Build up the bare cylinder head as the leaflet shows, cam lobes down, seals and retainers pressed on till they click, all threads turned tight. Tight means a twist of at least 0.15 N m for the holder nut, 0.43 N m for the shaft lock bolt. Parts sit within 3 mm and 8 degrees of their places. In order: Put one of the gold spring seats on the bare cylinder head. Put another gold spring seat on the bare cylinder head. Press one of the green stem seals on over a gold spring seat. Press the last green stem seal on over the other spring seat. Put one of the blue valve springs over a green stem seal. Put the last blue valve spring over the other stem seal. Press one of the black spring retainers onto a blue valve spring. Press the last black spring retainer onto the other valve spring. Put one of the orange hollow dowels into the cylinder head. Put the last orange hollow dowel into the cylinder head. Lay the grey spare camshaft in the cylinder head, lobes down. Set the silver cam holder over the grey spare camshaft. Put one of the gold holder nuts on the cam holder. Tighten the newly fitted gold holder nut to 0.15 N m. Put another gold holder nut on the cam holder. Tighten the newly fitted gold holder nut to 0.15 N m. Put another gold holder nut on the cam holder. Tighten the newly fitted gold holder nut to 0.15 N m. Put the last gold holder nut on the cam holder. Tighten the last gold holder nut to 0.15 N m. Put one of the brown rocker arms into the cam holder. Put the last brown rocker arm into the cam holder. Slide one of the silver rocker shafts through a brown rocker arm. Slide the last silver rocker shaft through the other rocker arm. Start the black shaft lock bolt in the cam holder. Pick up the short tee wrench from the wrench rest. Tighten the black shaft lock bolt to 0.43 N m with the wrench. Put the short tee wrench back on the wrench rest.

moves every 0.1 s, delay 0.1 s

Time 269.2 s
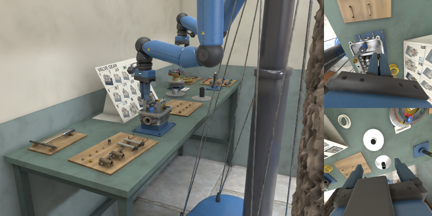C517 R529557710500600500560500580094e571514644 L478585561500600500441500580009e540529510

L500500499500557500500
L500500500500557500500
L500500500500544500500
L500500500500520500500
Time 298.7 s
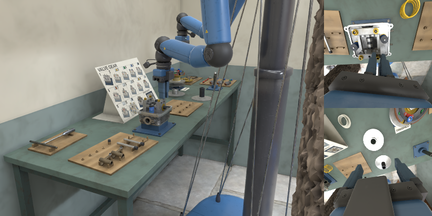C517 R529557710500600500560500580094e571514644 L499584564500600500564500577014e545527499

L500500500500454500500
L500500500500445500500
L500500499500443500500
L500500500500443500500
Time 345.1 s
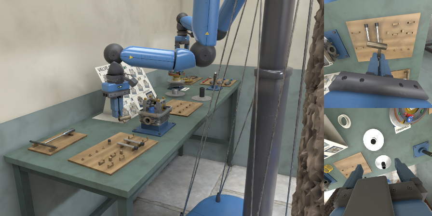C517 R529557710500600500560500580094e571514644 L455586511500600499433499426009e534529515

L506483533501457500500
L511485530501461500500
L515488523501469500500
L515492515501479500500
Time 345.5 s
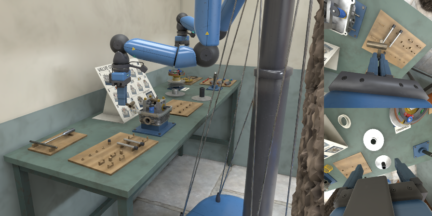C517 R529557710500600500560500580094e571514644 L459579525500600500489500401009e537529515

L518495514501480500500
L523495518500474499500
L527496524500467499500
L529498529500462500500
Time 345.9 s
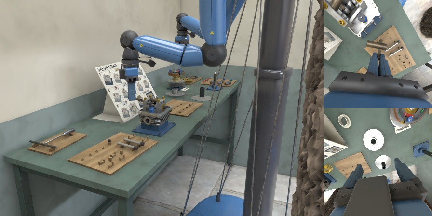C517 R529557710500600500560500580094e571514644 L468577532500600500526500403009e544529513

L529499531501459500500
L528499531501458500500
L525501528501462500500
L518503521501471500500
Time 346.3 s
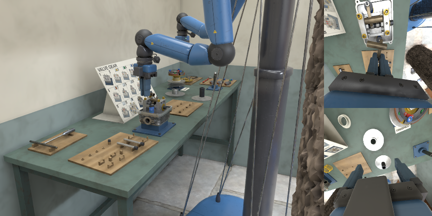C517 R529557710500600500560500580094e571514644 L481577546500600499577500436009e549528507

L512507513501481499500
L506514507500490499500
L502515503
L500509501
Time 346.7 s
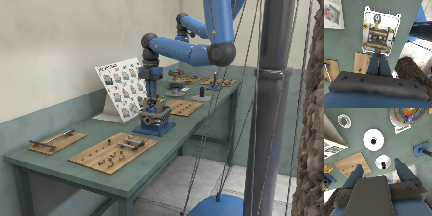C517 R529557710500600500560500580094e571514644 L485581551501600499590499457009e550527504

hold
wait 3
L500500500
hold
hold
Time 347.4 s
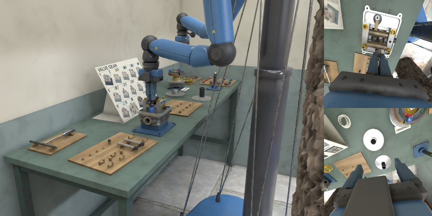C517 R529557710500600500560500580094e571514644 L485583551500600500590499457009e550527504

L500502499
L500505499
L500506500
L500506500
L500506500
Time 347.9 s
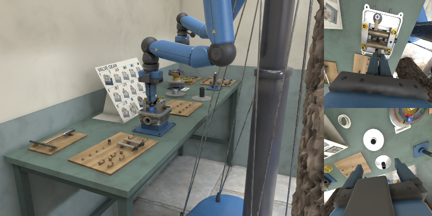C517 R529557710500600500560500580094e571514644 L485585551500600500590499457009e550527504

L500507500
L500507500
L501505500
hold
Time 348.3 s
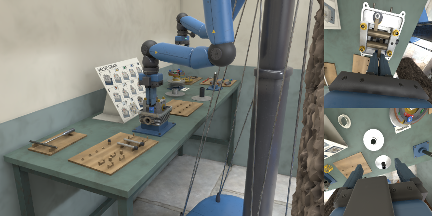C517 R529557710500600500560500580094e571514644 L485588551500600500590499457009e550527504

hold
L500501500500499500510
L500501500500499500508
hold
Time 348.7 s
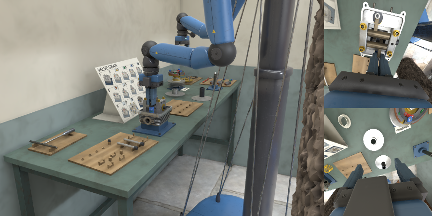C517 R529557710500600500560500580094e571514644 L485588551500600500590500457009e550527504

hold
L500496499
L500490499
L500485500
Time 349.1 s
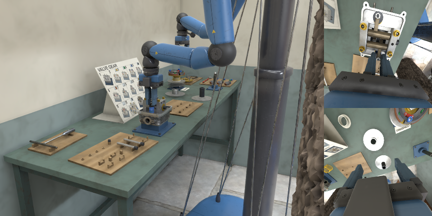C517 R529557710500600500560500580094e571514644 L485588551500600500591500458017e550527504

L500482500
L500485500
hold
hold
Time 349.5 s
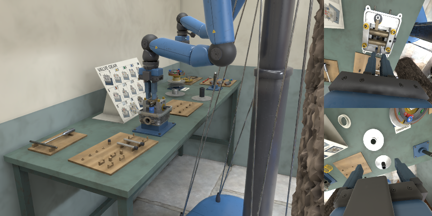C517 R529557710500600500560500580094e571514644 L485581551500600500591500458017e550527504

hold
B499502503
B496508511
B492516523
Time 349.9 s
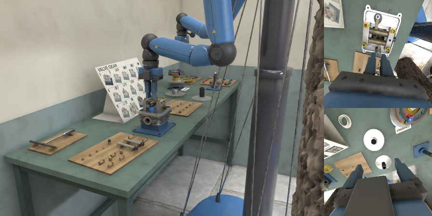C517 R528558709500600500559500580094e571514643 L485581550500600499591500458017e550527504

B488524535
B484531545
B481536553
B479539559
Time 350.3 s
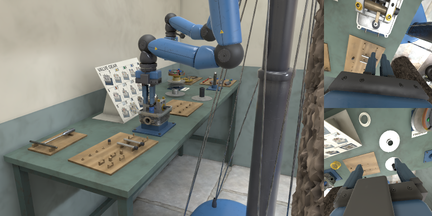C517 R507558689500600500550500587094e560514631 L483581526500600499595500469017e553527490

B477541563
B477541563
B478540561
B479538557
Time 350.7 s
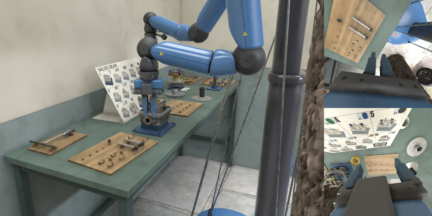C517 R478557650500600500532500595094e542514605 L487581485500600500599500488017e562527464

B481534552
B485528544
B489522533
B493515522
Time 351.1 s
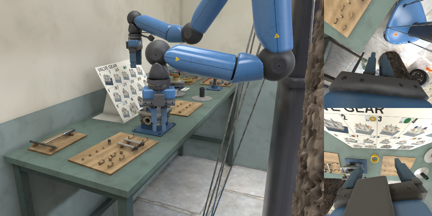C517 R462557616500600501517499598094e531514580 L496581455500600500600500503017e573527445

B497506510
hold
hold
hold
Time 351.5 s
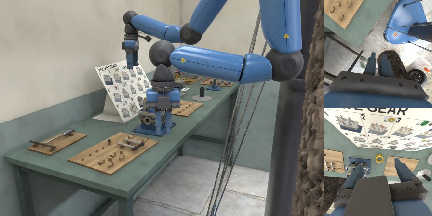C517 R460557611500600500515500599094e529514573 L498581451500600500600500506017e577527440

hold
hold
hold
hold
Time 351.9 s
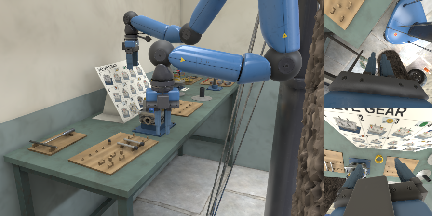C517 R460557611500600500515500599094e529514574 L498581451500600500600500506017e577527441

hold
hold
R502505488500490500460 L496497490500503500500
R506509471500479500460 L492495476500507500500
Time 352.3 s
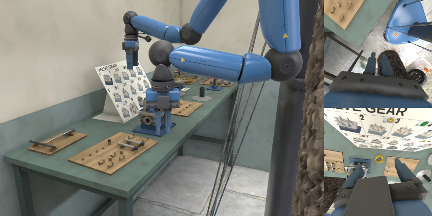C517 R460558611500600500513500599094e529514574 L497581450500600500600500505017e577527440

R509513455500468500460 L488493462500511500500
R511517445500460500460 L485491452500514500500
R512519441500457500460 L484490447500515500500
R511520441500456500464 L484490446500516500500
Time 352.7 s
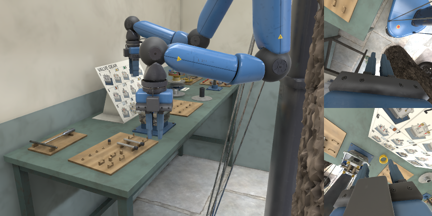C517 R464564590500600500461500592054e536520564 L491577433500600500599500487017e571528445

R511520441500455500500 L490490446499517500500
R512520442499456500500 L498490445499518500500
R512520442499456500500 L508490445499520500500
R512520441499456500500 L516490446499521500500
